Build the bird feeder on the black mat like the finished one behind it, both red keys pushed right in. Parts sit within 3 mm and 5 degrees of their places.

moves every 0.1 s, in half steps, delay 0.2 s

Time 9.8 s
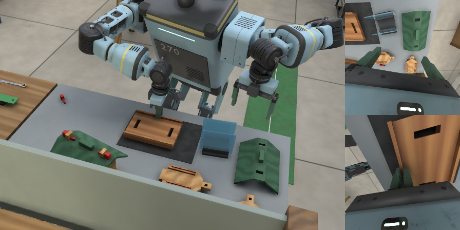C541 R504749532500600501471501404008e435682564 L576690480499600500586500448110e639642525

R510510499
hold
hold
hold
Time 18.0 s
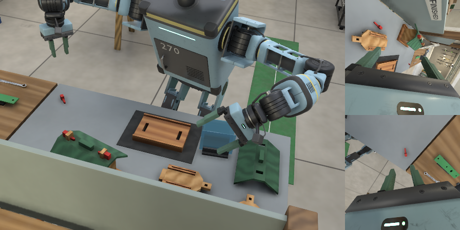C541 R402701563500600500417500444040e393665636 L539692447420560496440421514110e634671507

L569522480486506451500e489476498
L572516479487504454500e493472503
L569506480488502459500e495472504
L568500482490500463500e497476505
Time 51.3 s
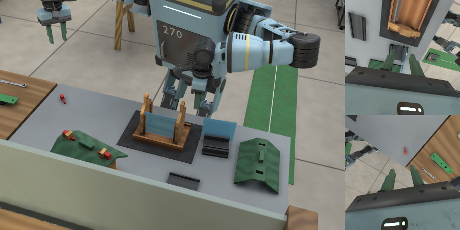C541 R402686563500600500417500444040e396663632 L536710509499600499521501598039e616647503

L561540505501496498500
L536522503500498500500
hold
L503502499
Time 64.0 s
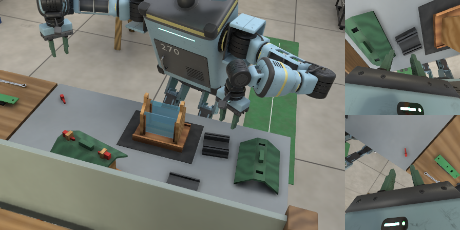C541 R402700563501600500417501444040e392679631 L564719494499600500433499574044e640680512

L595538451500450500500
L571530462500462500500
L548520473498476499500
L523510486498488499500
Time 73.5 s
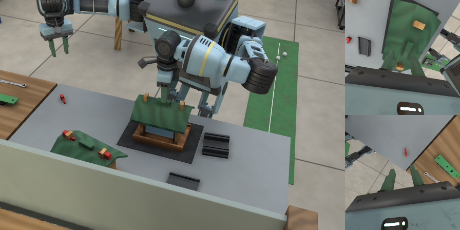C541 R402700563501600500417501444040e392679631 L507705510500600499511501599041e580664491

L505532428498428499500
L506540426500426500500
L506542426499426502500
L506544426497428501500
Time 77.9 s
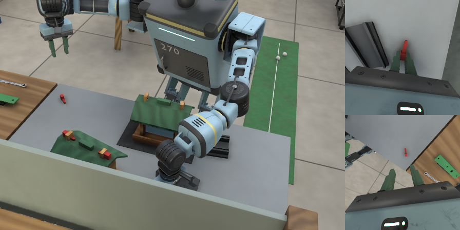C541 R402701563501600500417501444040e392679631 L512756436500600500436500423013e565689491

L515442540503546499500
L521444556503562499500
L524446563503570499500e571462495
L524450567503576499500e567466499
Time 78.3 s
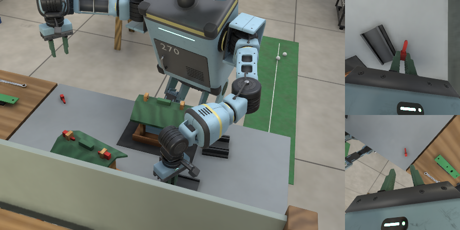C541 R402701563501600500417501444040e392679631 L514744443500600500419500441013e573683490

L523450569503576499500e560474502
L524450567503576499500e552476504
L522450566503576499500e550474508
L522450566503578499500
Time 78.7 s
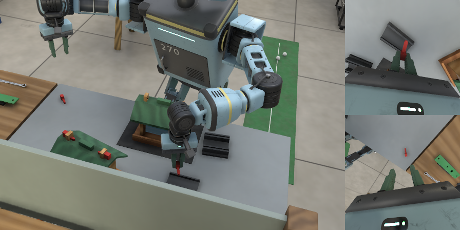C541 R402701563501600500417501444040e392679631 L519733457500600499400500493013e588676489

L524450567503576499500
L524450567503576499500
L522450566503576499500
L521452568503576499500
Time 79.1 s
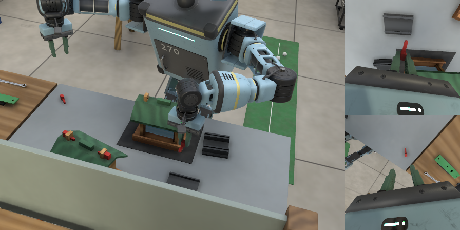C541 R402701563501600500417501444040e392679631 L525722472500600499413501549013e598671491

L522452566503576499500
L522454566503576499500e527480510
L522458566502574501500
L522464566502574501500
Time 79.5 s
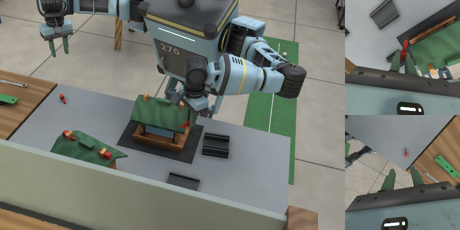C541 R402701563501600500417501444040e392679631 L530711487500600499455501589013e605668493

L521468565503572499500
L519486557503562499500
L514516542503548499500
L510538525501530498500
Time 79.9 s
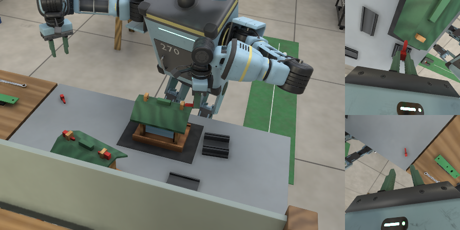C541 R402701563501600500417501444040e392679631 L534704501499600499509501600013e610666495

L504546512500514500500e507516500
L501536503e509510501
L500518500
hold
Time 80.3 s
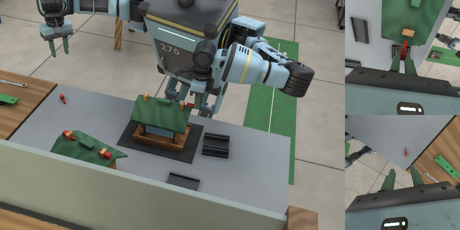C541 R402701563501600500417501444040e392679631 L536712506500600499528501596013e612669495

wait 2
L500500500
L500504500
L497508501500498500500
L493510500
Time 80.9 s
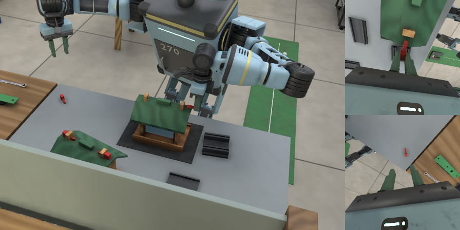C541 R402701563501600500417501444040e392679631 L536713506499600499528501596013e612669495

L492508502
L494504501
L497504501
L500504500
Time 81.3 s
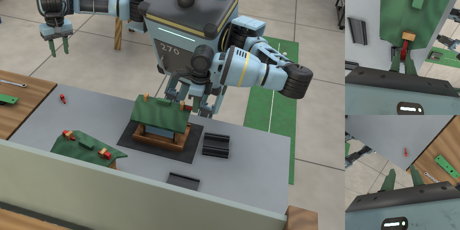C541 R402701563501600500417501444040e392679631 L535715506499600499527501596013e611670495

hold
L500502500
L500502500
L500500500
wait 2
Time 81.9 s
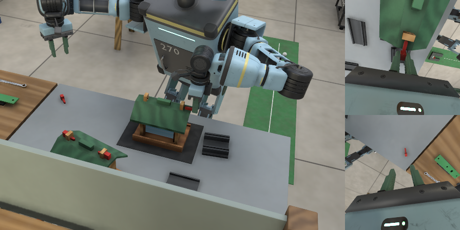C541 R402700563501600500417501444040e392679631 L535715506499600499527501596013e611670495

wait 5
L499500502
L496498502
L492498502
L489500503
L489500503
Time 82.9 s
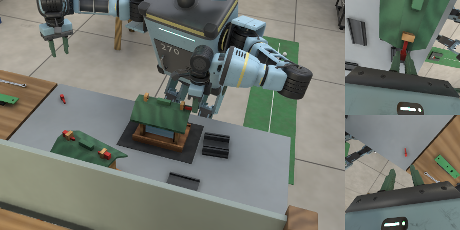C541 R402701563501600500417501444040e392679631 L534715507499600499527501596013e610670495

L491500504
L491500504
L491500504
L489500503
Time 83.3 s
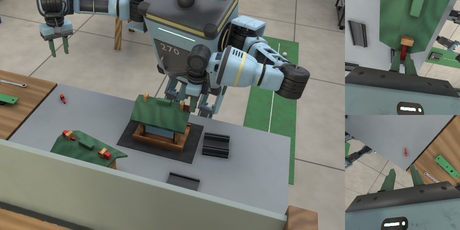C541 R402701563501600500417501444040e392679631 L532715507499600499527501596013e608670494

L489500503
L492500502
L492500502
L491500504
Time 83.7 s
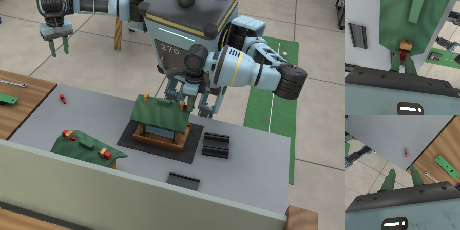C541 R402701563501600500417501444040e392679631 L530715508499600499527501596013e605670493

L489500503
L489500503
hold
L497500501
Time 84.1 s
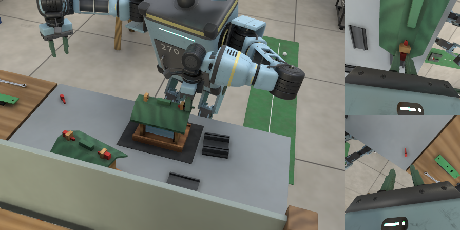C541 R402701563501600500417501444040e392679631 L528715509499600499527501596013e603669493

hold
hold
R500504500 L500500500500500500527
R497522501e500498512
R493544503500502500500e498500525 L500496500
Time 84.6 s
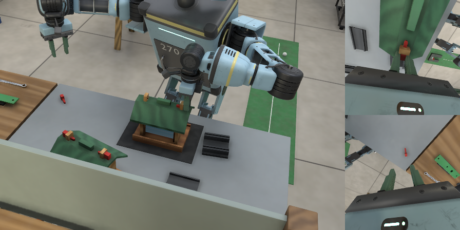C541 R402701563501600500417501444040e392679631 L527715509499600499527501596013e602669492

R488572504500504500500e499502532 L500480500
R485594505500504500500e499518532 L504464500
R483606504499506502500e500528531 L515454495
R485616505500506500500e501534522 L535456489
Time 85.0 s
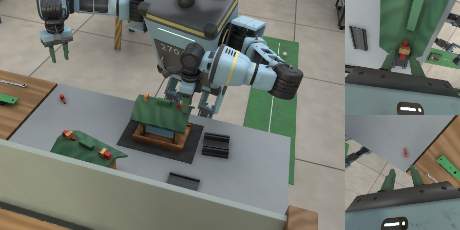C541 R401710563501600501416501445040e391679635 L527713509499600500527501596040e602669492

R485608505500506500500 L562464480
R485598505499504502500 L588478473
R489572503497504501500 L602482470501500498500
R493548503 L605484469e598514547
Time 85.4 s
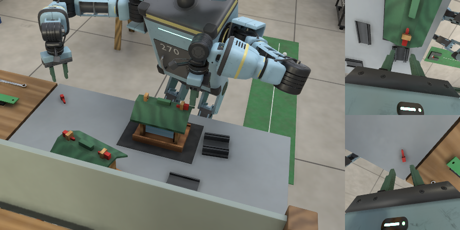C541 R397734564501600501414501449040e391686640 L535704506499600499527501596040e610666495

R497524501 L595486472
L584488475
R500500500 L562490480501500498500
L542494486
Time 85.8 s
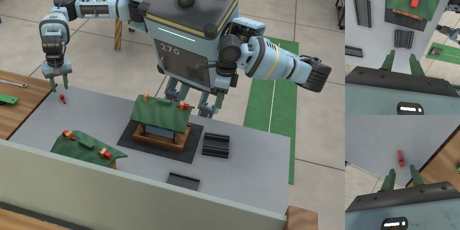C541 R395746565500600500413500451040e392689642 L557701500499600499527501596040e630670505

L520498494
hold
hold
hold
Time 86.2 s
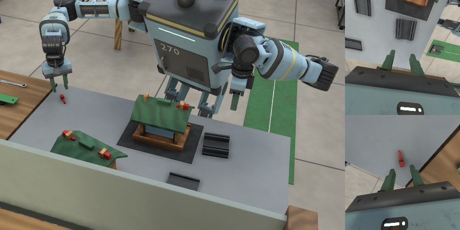C541 R395746565500600500413500451040e392689642 L567699497500600500527500596040e638672510

hold
R501514498502500501500
R501528498
R503538499
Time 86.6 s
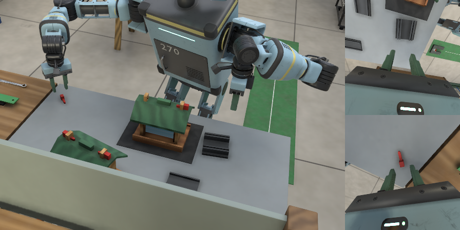C541 R395746565500600500413500451040e392689642 L567699497500600500527500596040e638672510

R500542500
R500538500
R500528500
R500514500
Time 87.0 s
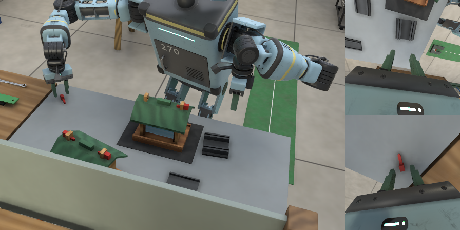C541 R396754565500600500413500450040e392692641 L567699497500600500527500596040e637672510

hold
hold
R500500500500500500460
hold
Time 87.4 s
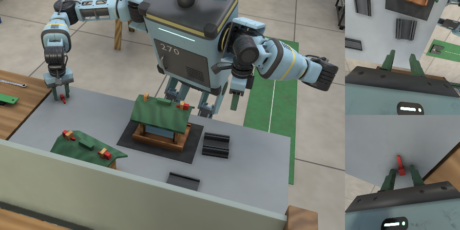C541 R396757565500600500413500450040e392693641 L567699497500600500527500596040e637672510

hold
hold
R500496500
R504478498500498500500
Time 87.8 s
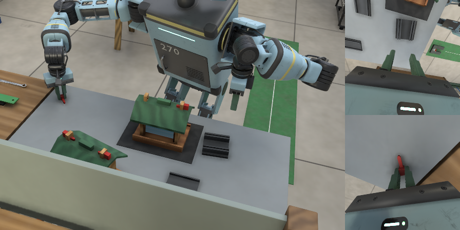C541 R396757565500600500413500450013e392693641 L567699497500600500527500596040e637672510

R513456494500496500500
R539442480500490500500
R567436464500482500500
R587438455500476500500
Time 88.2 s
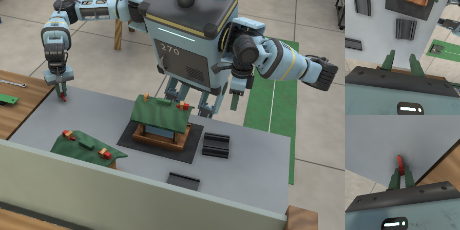C541 R396754564500600500414500450013e392692640 L567699497500600500527500596040e637672510

R596442452500472500500
R600444450500472500500
R600444450500474500500
R597444450501474498500
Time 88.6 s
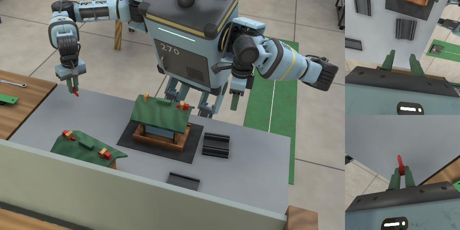C541 R412741557500600500422500438013e392690628 L567699497500600500527500596040e637672510

R599444449500472500500e526472406
R600446450500472500500e534466405
R599444451500472500500e540450410
R597444450499474497500e550444413
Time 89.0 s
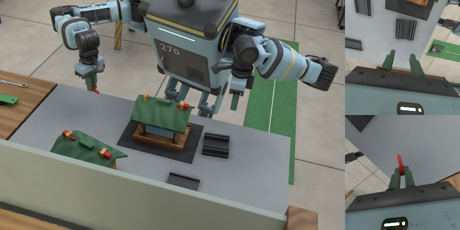C541 R436727544499600500439500421013e397686608 L567699497500600500527500596040e637672510

R597444450499474497500e558448416
R596446452498474499500e561442425
R590454455500474500500e563448433
R573476463500480500500
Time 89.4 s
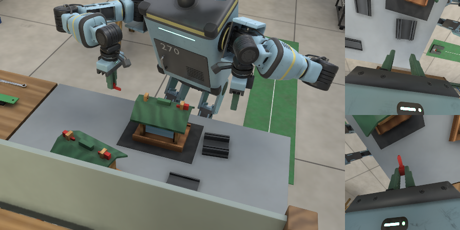C541 R458714533500600500456500410013e407675589 L567699497500600500527500596040e637672510

R552506474498486499500
R526528485498492499500
R509538494
R503526499
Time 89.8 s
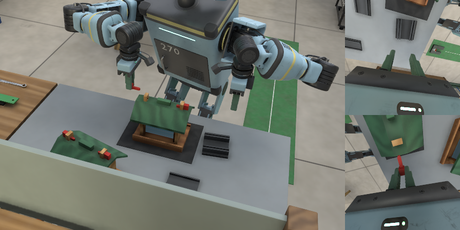C541 R474709525500600500471500404013e419668577 L567699497500600500527500596040e637672510

hold
R500500500
hold
hold
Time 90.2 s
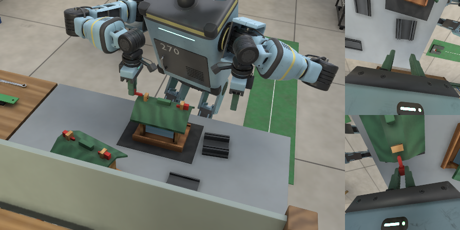C541 R476714524500600500472500404013e420671576 L567699497500600500527500596040e637672510

R498504499
R499508497502500501500
R502510497
R507510497
R504508498
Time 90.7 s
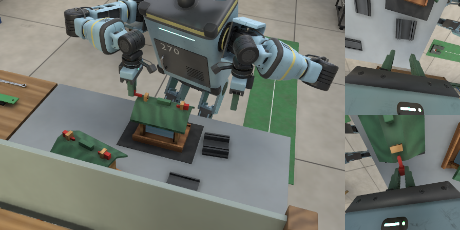C541 R476715524499600500472500404013e420671575 L567699497500600500527500596040e638672510

R501504498
R500502500
R500502500
R500502500
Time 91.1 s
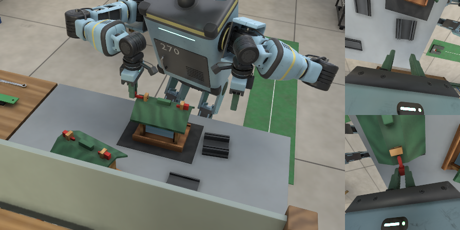C541 R476717523499600500472500404013e421672575 L567699497500600500527500596040e638672510

R500502500
R500504500
hold
R500500500
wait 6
R503500499
R504498500
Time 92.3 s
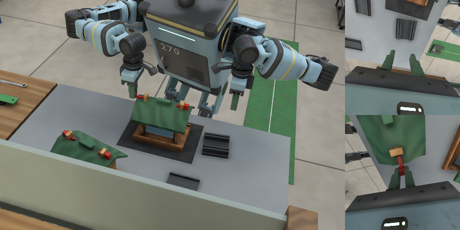C541 R476717523499600500472500404013e421672575 L567699497500600500527500596040e638672510

R508498498
R509500496
R509500496
R511500497
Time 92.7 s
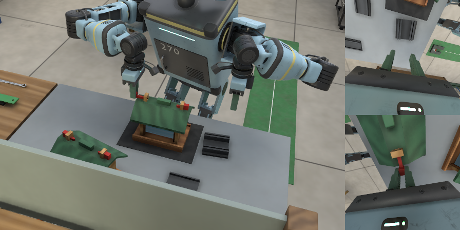C541 R478717523499600500472500404013e421672574 L567699497500600500527500596040e638672510

R511500497
R509500496
R509500496
R511500497
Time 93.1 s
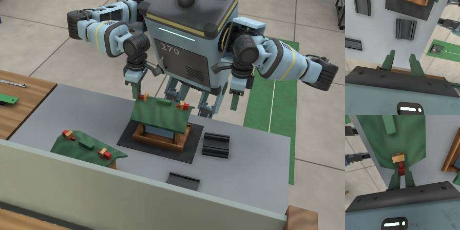C541 R480717522499600500472500404013e423672573 L567699497500600500527500596040e638672510

R511500497
R509500496
R509500496
R511500497
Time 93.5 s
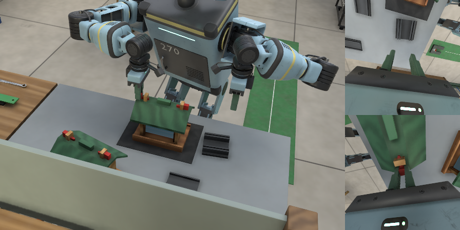C541 R482717522499600500472500404013e425672571 L567699497500600500527500596040e637672510

R511500497
R508500498
hold
R501500498
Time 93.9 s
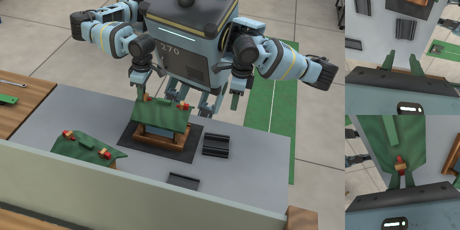C541 R484717521499600500472500404013e426672570 L567699497500600500527500596040e637672510

hold
hold
R500502500500500500527
hold
hold
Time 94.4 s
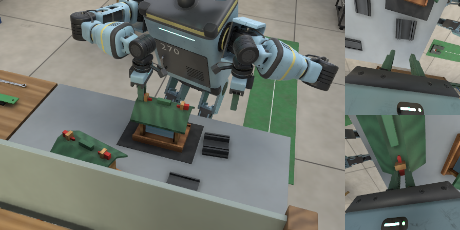C541 R485717521499600500472500404013e427672570 L567699497500600500527500596040e637672510

hold
R500494500
R500478500
R502456501
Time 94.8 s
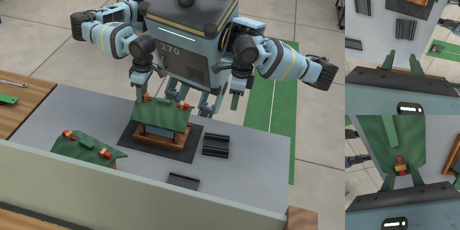C541 R485717521499600500472500404040e427672570 L567699497500600500527500596040e638672510

R502434501
R500418500e512434507
R500416500e512428510
R500422500e518428513
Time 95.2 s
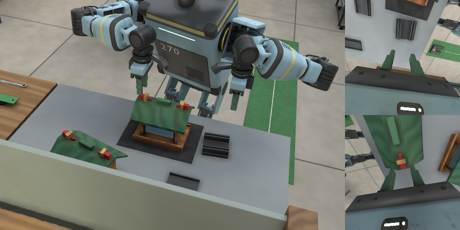C541 R485706521499600500472500404040e428667570 L567699497500600500527500596040e638672510

R500442500e512444515
R500464500e509468508
R500484500
hold
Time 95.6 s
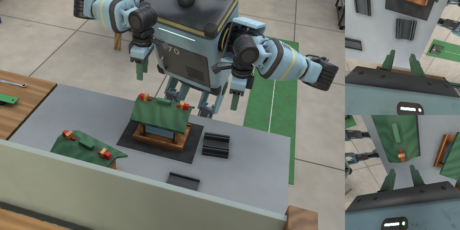C541 R485690521499600500472500404040e431652573 L567699497500600500527500596040e637672510

hold
R500500500
hold
hold
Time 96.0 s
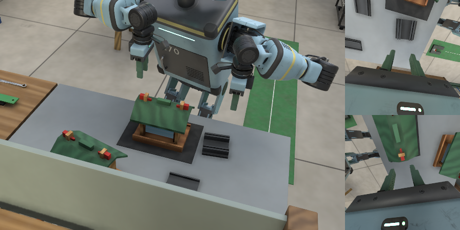C541 R485689521499600500472500404040e431651573 L567699497500600500527500596040e637672510

hold
hold
hold
hold
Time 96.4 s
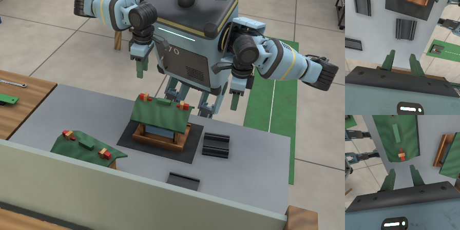C541 R485689521499600500472500404040e431651573 L567699497500600500527500596040e637672510

done
